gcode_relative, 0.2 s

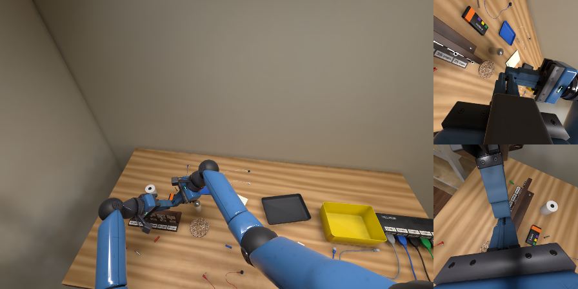R 562 102 197, -9 65 -76, 92 34 18, 4. L 548 130 212, 36 -65 -67, 11 -68 72, 7. Base. Camera 111 -11 973, 70 -9 -71, -13 -99 0

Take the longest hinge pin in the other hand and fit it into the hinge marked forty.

T1 G91 G1 X0.3 Y0.1 Z0.3 A0.0 B0.0 C0.0 S15.7
T2 G91 G1 X0.0 Y0.0 Z0.0 A0.0 B0.0 C0.0 S0.0
